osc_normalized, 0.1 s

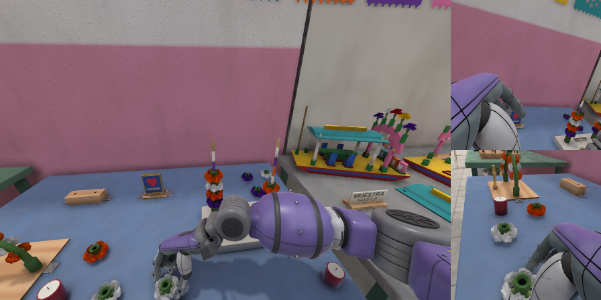R 416 100 23, -40 30 -87, 56 83 2, 28, tips 15 16 124, 15 74 125, 7 44 72, -10 40 64. L 313 367 360, 17 -76 -62, -98 -4 -21, 42, tips 15 -8 124, 15 -86 125, 7 -44 74, -10 -41 66. Base. Head -6 26. Camera 212 -10 448, 90 -9 -43, -10 -99 0

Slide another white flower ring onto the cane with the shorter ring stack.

[0.010, -0.015, 0.085, 0.000, 0.000, -0.014, 0.74, 0.000, 0.000, 0.000, 0.000, 0.000, 0.000, 0.000, 0.000, -0.006, 0.000, 0.000, 0.000, 0.000, 0.000, 0.000, 0.000, 0.000, 0.000, 0.12, 0.000, 0.000, 0.000, 0.000, 0.000, 0.000, 0.000, 0.000, 0.000, 0.000, 0.000, 0.000, 0.000, 0.000, 0.000, 0.000, 0.000]
